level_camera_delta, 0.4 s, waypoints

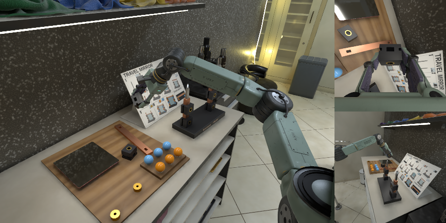R -109 402 800, -55 77 31, -36 -56 74, 49. Base. Camera 625, 1 50 87, 100 -1 0

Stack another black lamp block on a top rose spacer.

R581466529476541522488 B500500500
